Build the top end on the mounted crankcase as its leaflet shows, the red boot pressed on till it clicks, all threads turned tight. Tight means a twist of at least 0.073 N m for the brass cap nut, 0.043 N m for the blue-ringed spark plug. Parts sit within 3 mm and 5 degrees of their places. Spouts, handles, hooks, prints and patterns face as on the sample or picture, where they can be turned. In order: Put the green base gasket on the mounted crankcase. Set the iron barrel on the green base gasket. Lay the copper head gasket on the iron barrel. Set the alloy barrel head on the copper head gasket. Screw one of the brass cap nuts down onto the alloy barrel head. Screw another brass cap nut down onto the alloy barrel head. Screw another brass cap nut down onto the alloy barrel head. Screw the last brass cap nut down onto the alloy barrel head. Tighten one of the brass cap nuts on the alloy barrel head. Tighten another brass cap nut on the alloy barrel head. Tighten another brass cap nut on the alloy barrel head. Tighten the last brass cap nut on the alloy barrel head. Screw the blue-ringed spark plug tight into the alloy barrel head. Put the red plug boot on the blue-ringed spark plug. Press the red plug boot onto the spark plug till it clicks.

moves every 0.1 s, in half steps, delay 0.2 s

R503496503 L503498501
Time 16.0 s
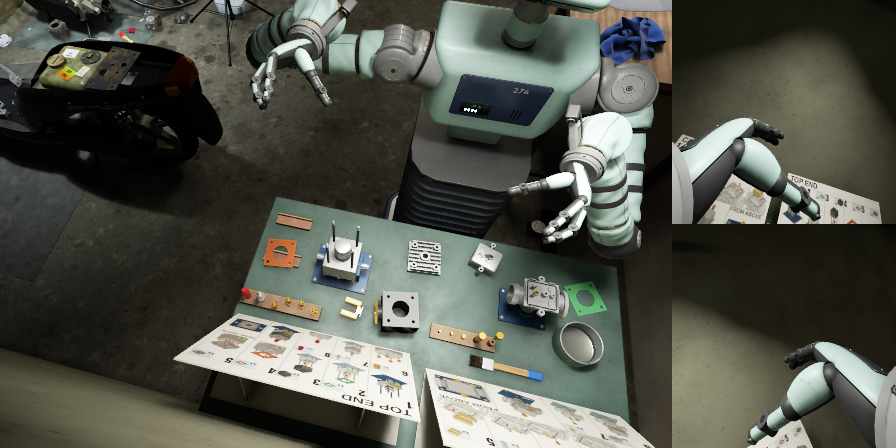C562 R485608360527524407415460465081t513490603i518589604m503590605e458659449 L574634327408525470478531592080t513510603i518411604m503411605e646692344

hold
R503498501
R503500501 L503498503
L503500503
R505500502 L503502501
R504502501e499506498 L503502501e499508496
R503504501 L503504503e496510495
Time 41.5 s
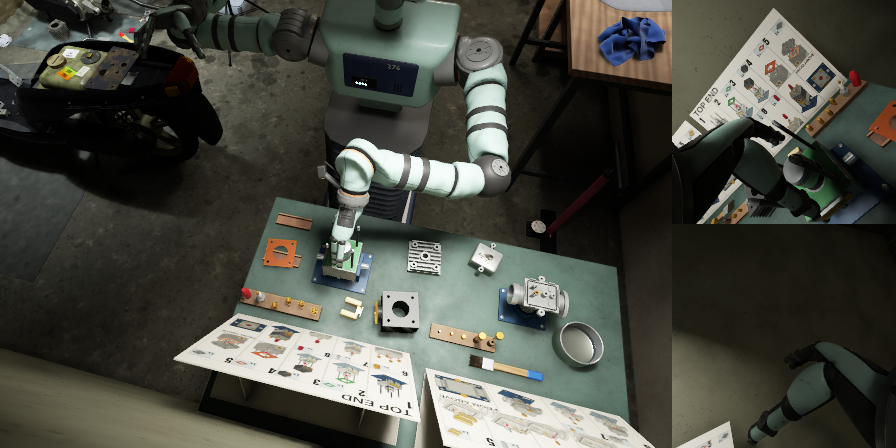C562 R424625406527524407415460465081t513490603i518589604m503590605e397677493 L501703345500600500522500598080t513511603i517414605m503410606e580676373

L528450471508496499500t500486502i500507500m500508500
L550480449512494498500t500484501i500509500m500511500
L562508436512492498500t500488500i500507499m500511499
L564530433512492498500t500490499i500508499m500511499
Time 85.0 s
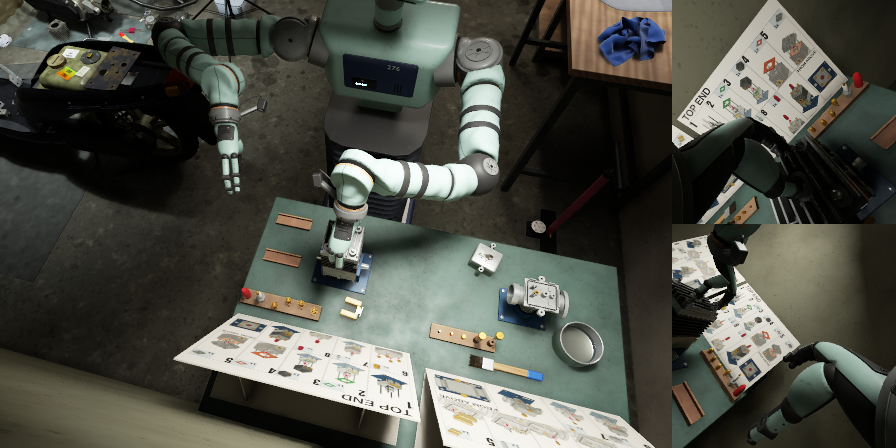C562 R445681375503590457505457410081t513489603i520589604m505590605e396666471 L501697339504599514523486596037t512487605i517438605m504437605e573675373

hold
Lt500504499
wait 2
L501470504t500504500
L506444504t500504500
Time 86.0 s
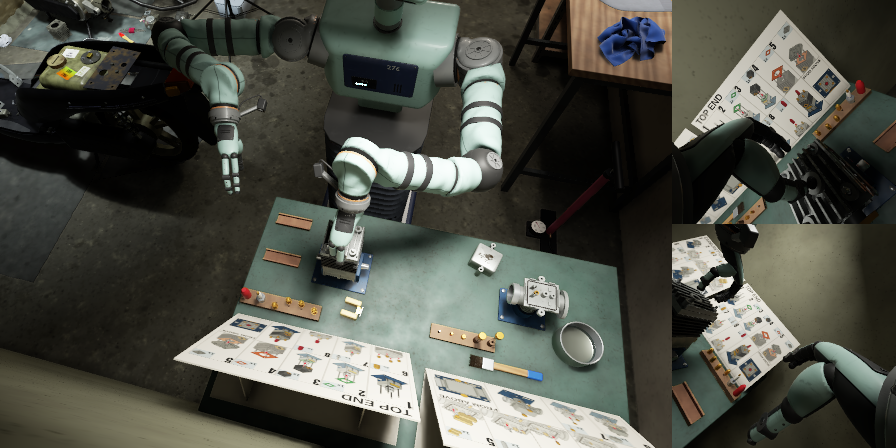C562 R444681375503590457505457410081t513489603i520589604m505590605e396666471 L502688339503599510525489596041t512491604i517437605m504437606e575670373

L604488512477512508500
L605490514479512507500
L605492514479512507500t500499500e608542530
L605494514479512507500e606548542
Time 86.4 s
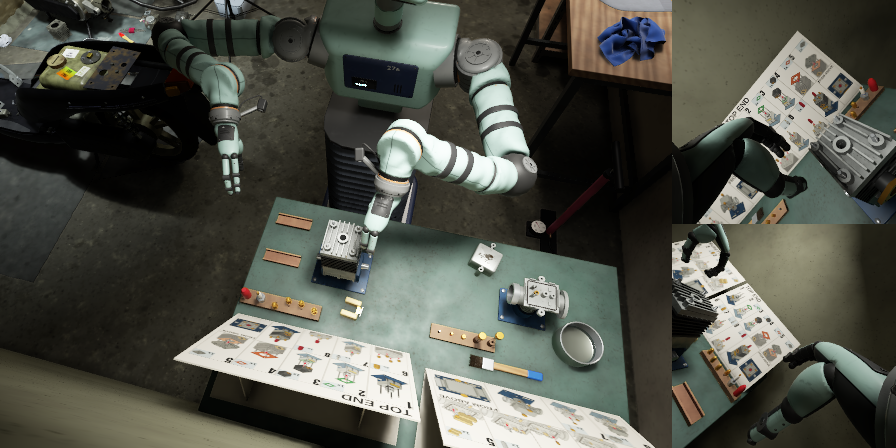C562 R445681375503590457505457410081t513489603i520589604m505590605e396666471 L520683340497600493533508594038t512486605i517436605m504436606e595675373

L606494514479512507500e608548553
L606496514480512509500e605548565
L604496512480512509500e598550576
L599496512480512509500e586548582
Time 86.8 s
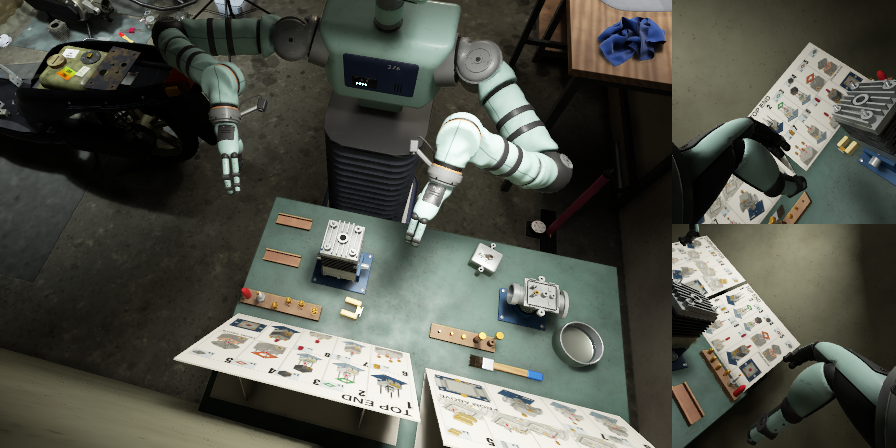C562 R445681375503590457505457410081t513489603i520589604m505590605e396666471 L542682343489597477540525588037t512486605i517436605m504436606e619684382

L580496510486508507500e560542570
L555496506491504505500e534532548
L533498503494502502500e519522529
L518500502496502501500e510514516
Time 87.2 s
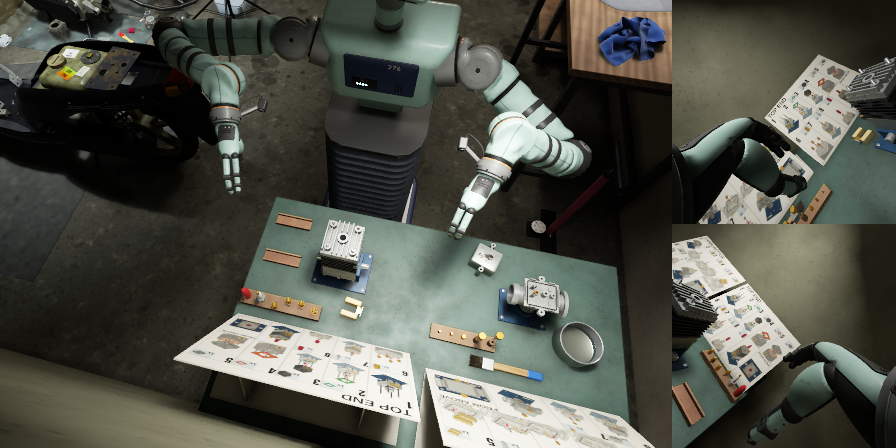C562 R445681375503590457505457410081t513489603i520589604m505590605e396666471 L560681345481592466545539580037t512486605i517436605m504436606e638694398

L509498501
hold
hold
hold
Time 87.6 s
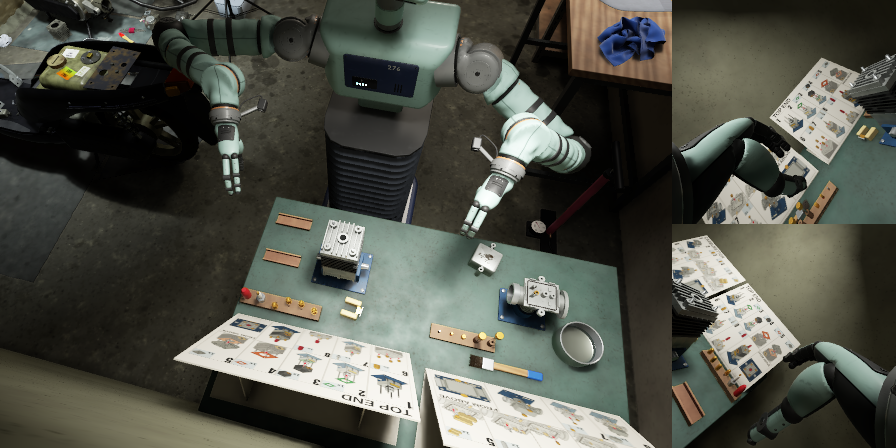C562 R445681375503590457505457410081t513489603i520589604m505590605e396666471 L567681345478590463546543577037t512486605i517436605m504436606e641697403

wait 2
L498496501
L496498501
L499498503
hold
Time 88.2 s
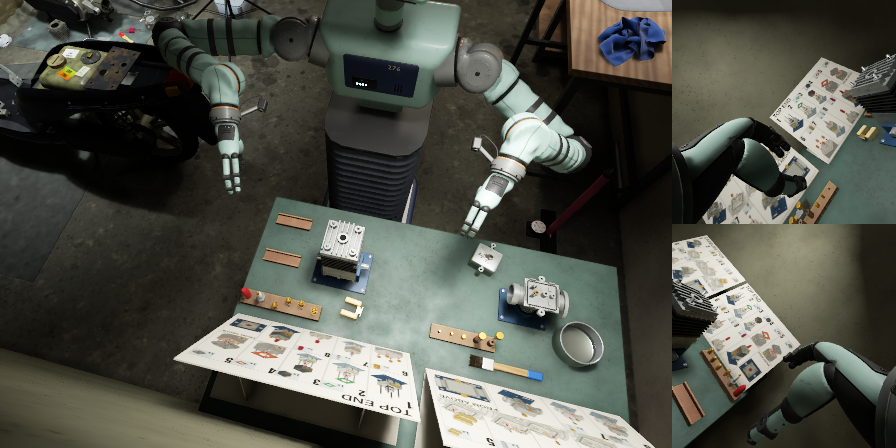C562 R445681375503590457505457410081t513489603i520589604m505590605e396666471 L567681345478590463546543578037t512486605i517436605m504436606e641697403

hold
R507514478504498501500t500510501i500495501m500494500
R515532452509494501500t500516501i500489501m500489500
R523546433513492502500t500515501i500487501m500488500
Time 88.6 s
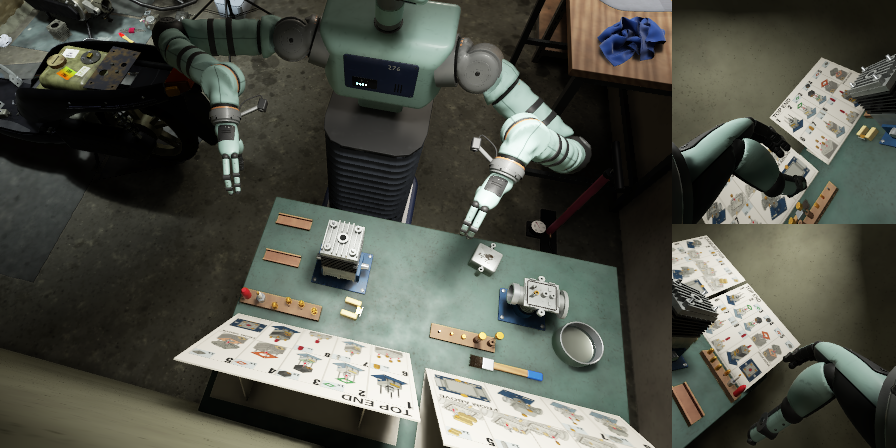C562 R445681374503590457505457410081t513490603i520589604m505589605e396666471 L566681345478590463546543578037t512486605i517436605m504436606e641697402

R526554423515492501500t500513500i500489500m500488500
R530556422516492503500t500513500i500490500m500488500
R531556424516492503500t500513500i500490500m500488500
R531554424516492503500t500512500i500489500m500488500
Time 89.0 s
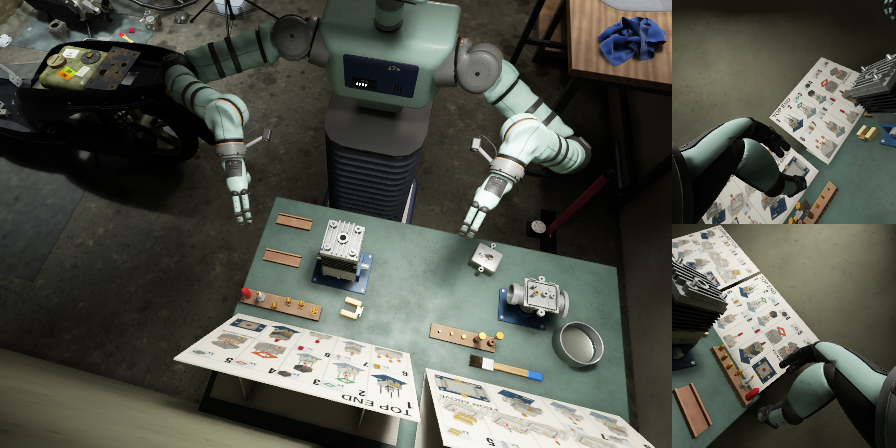C562 R450693359504595468511467406055t513508605i520574606m505575605e399678453 L566681345478590463546543578037t512486605i517436605m504436606e641697402

R530556422516490503500t500503500i500489500m500488500
R527556421516492503500t500503500i500494500m500495500
R525556421514492504500t500501500i500497500m500498500
R521556421514492504500t501510498i500495499m500496499
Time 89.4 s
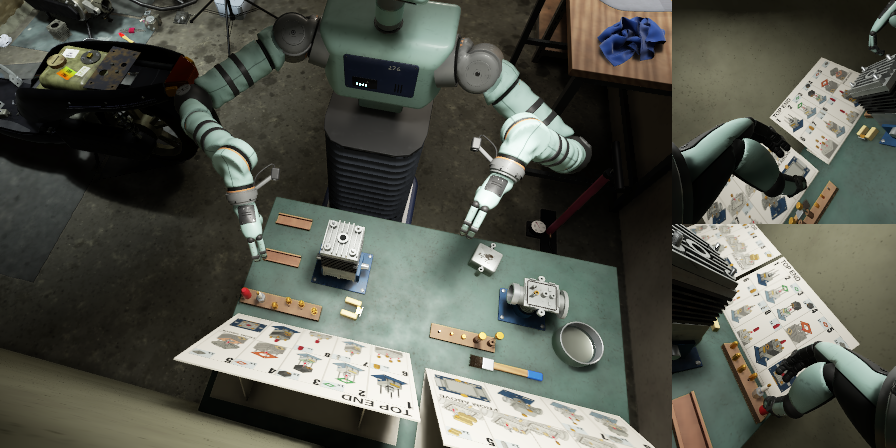C562 R457706342504598481518481404030t513519605i520561606m505560605e409685435 L566681345478590463546543578037t512486605i517436605m504436606e641697403

R515556423514492504500t500501500i500497500m500497500
R510554433514492504500t500507499i500494499m500495499
R506550451512494504500t499498501i500501500m501500500
R502536474508496504500i500501500
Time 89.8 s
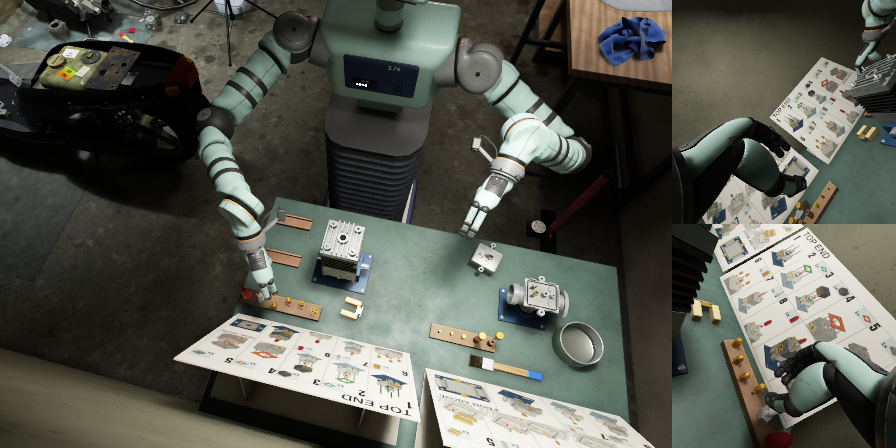C562 R461719324502600494525493403021t513523604i520557605m505557605e424688419 L566681345478590463546543578037t512486605i517436605m504436606e641697403

R497520492503498503500
R496508501t500498500
R497502503500500500500
hold
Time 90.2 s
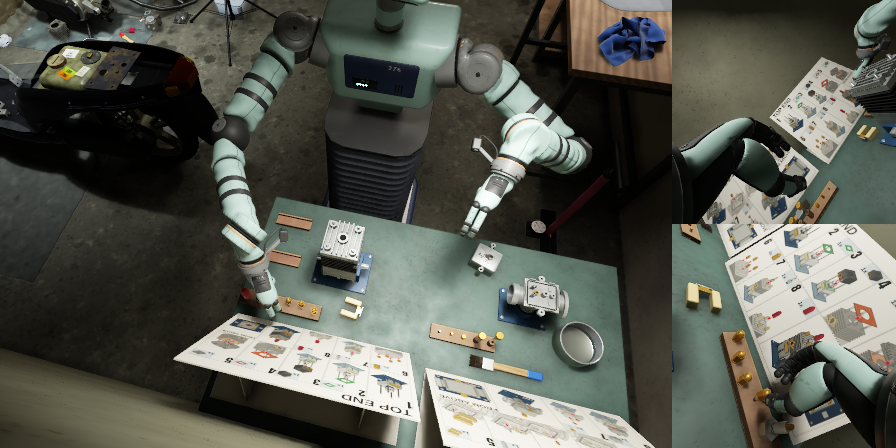C562 R462727319500600500528500404022t512522605i520557605m506557605e435688412 L567681345478590463546543578037t512486605i517436605m504436606e641697403

R499498503
hold
hold
hold
hold
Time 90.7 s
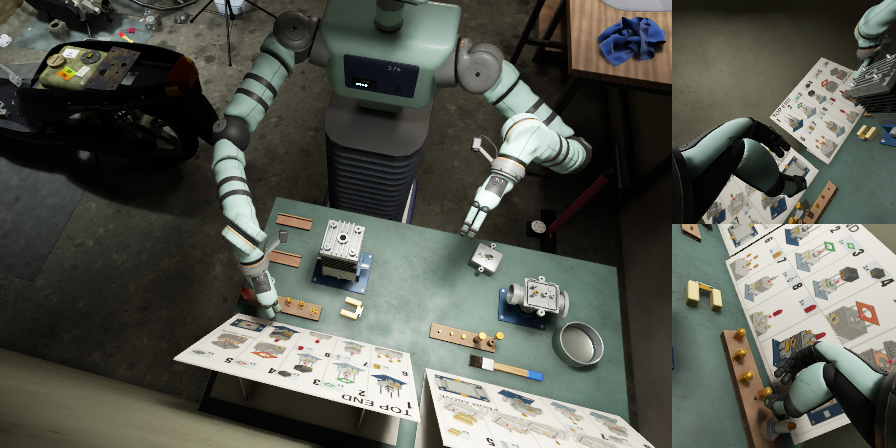C562 R461727319500600500528500404023t512521604i520557605m506557605e435689412 L566681345478590463546543578037t512486605i517436605m504436606e641697403

hold
R498496505
hold
R499496503
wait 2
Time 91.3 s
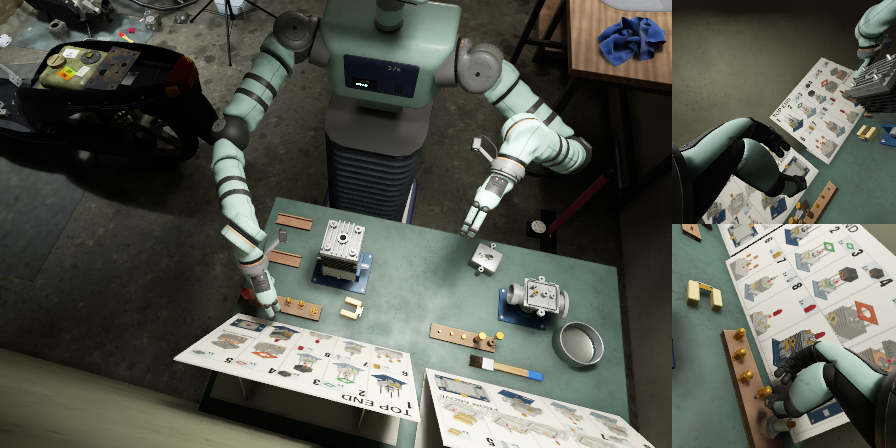C562 R461727319500600500528500404023t512521604i520557605m506557605e434689412 L566681345478590463546543578037t512486605i517436605m504436606e641697403

R499508503
R499520503
R499526503
R499524504
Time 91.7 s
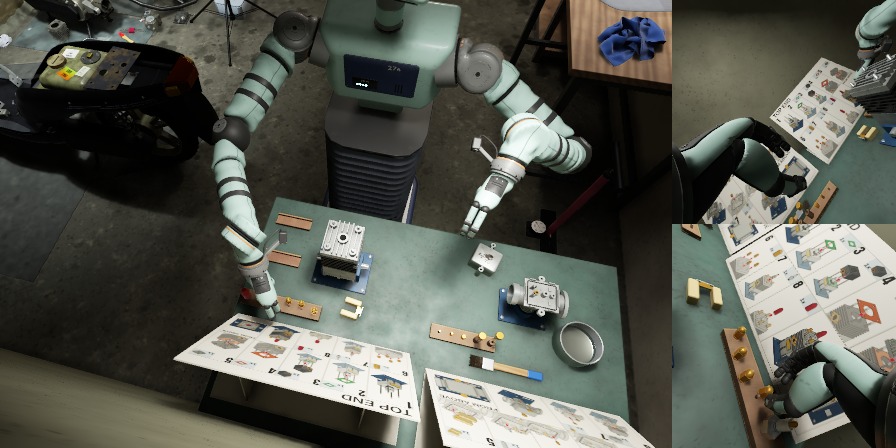C562 R461729319500600500528500404023t512521604i520557605m506557605e435689412 L567681345478590463546543578037t512486605i517436605m504436606e641697403

R501512504499502498500
hold
R499496503500500500500
Rt500503500i500497500m500498500
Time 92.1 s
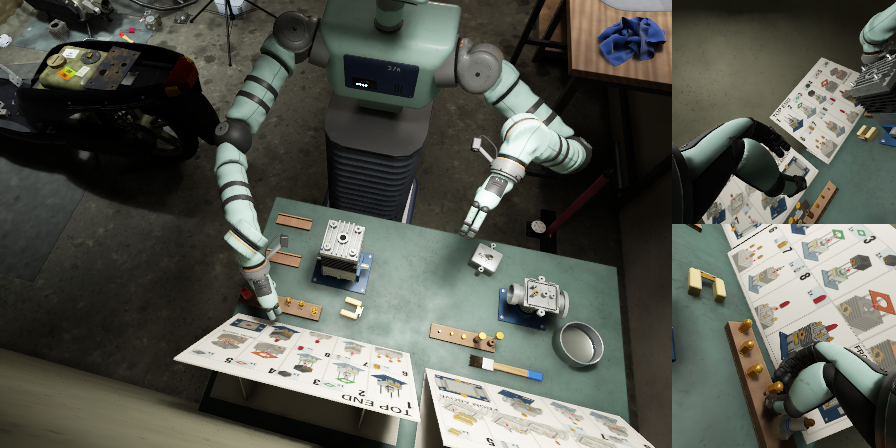C562 R461733319501600500528500404023t512521604i520557605m506557605e435692413 L566681345478590463546543578037t512486605i517436605m504436606e641697403

Rt500505500i500495500m500495500
Rt500505500i500495500
Rt500505500i500495500m500495500
Rt500504500i500495500m500495500
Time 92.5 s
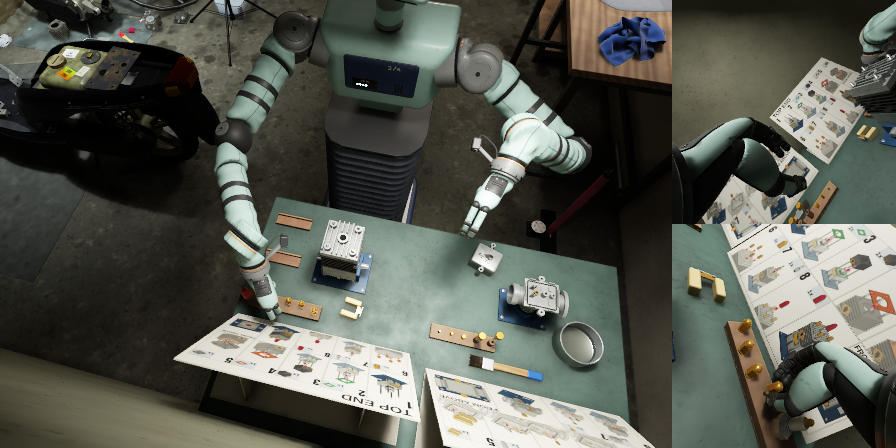C562 R461733319500600500528500404017t513524605i520554605m506554605e436692412 L566681345478590463546543578037t512486605i517436605m504436606e641697403

Rt500504500i500495500m500495500
Rt500505500i500494500m500495500
Rt500500499i500499500
Rt501505498i499498499m499499499
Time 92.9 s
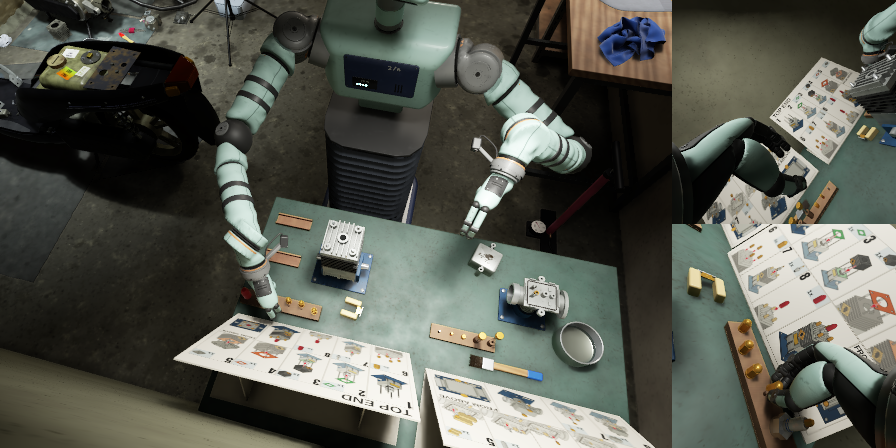C562 R461733319500600500528500404008t513528605i520549606m506549605e436692412 L566681345478590463546543578037t512486605i517436605m504436606e641697403

Rt501509497i499497498m499498498
Rt501509498
Ri499496499
Rt501506498m500497499
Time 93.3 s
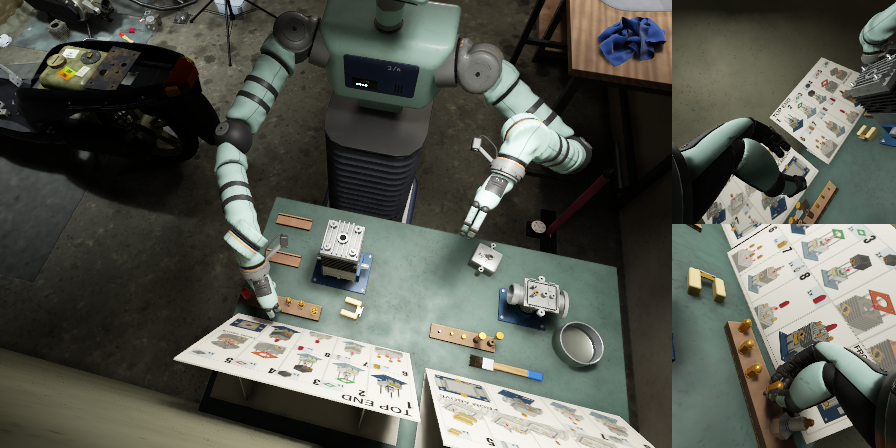C562 R461733319500600500528500404006t513529604i520548605m505548605e436692412 L566681345478590463546543578037t512486605i517436605m504436606e641697403

hold
Ri499495498
R499492504
R501470504500496500500
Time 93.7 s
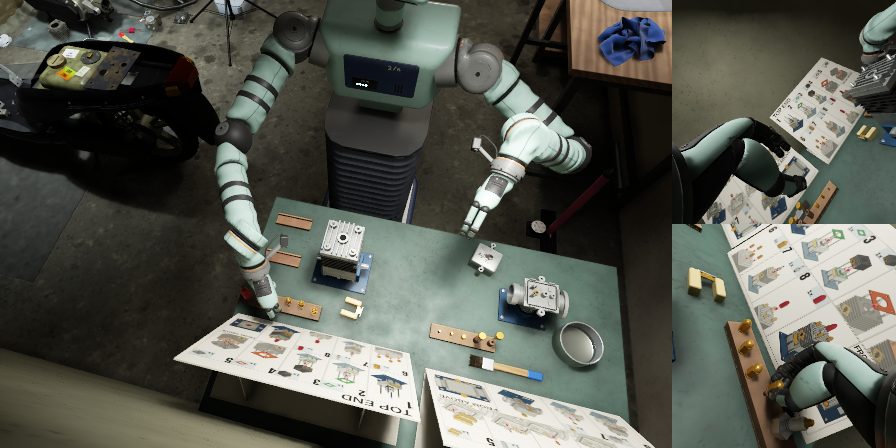C562 R461733319500600500528500404006t513530604i520548606m505548605e436692412 L566681345478590463546543578037t512486605i517436605m504436606e641697403

R506442504500490500500
R524422513500480500500
R543412519500470500500
R557410523500466500500
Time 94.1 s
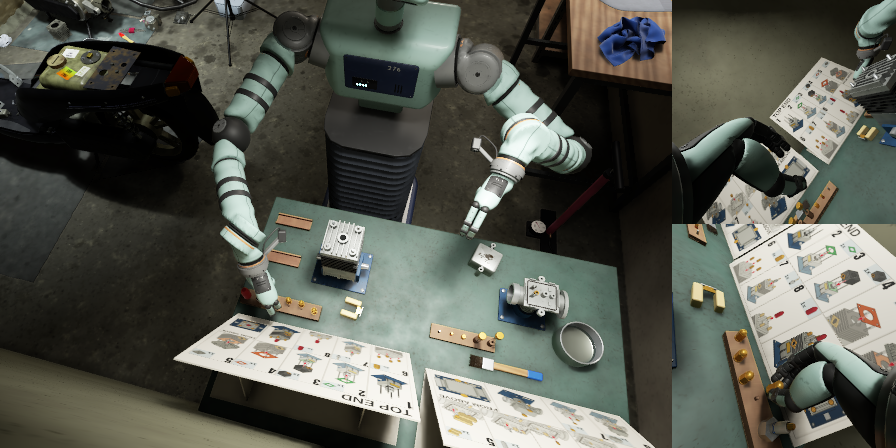C562 R462725319500600500533500406006t513529604i520547605m505547605e435689412 L566681345478590463546543578037t512486605i517436605m504436606e641697403

R565414524499466498500
R567418523500468500500
R567418523500468500500
R571420526502468499500
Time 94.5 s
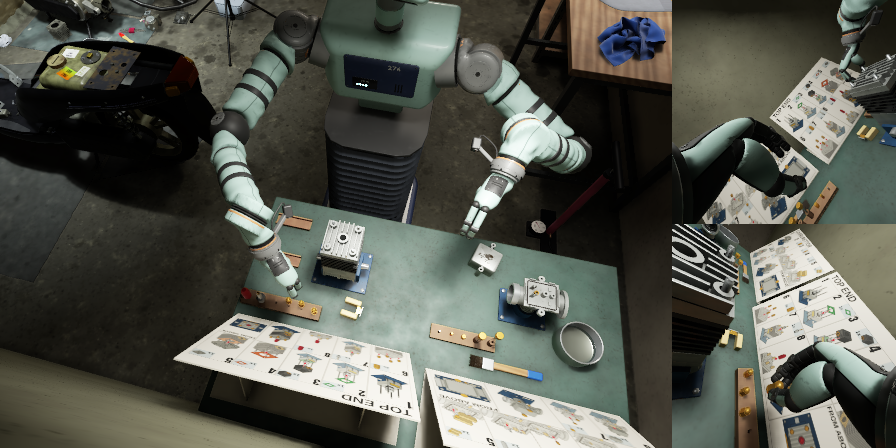C562 R473708323500600500553499415006t513529604i520547605m505547605e436682410 L566681345478590463546543578037t512486605i517436605m504436606e641697403

R571424528502466499500
R574432531499466498500
R576442537499466498500t500507498i499497499m500498499
R573464538500464500500
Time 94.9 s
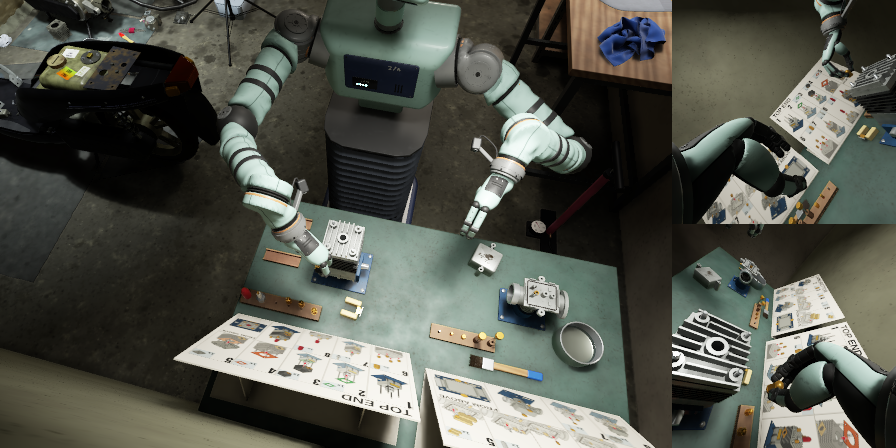C562 R491690329500600500575500434006t513529604i520547605m505547605e443673405 L567681345478590463546543578037t512486605i517436605m504436606e641697403

R561484534500466500500
R538502523502474499500
R517510511501482497500
R502508506
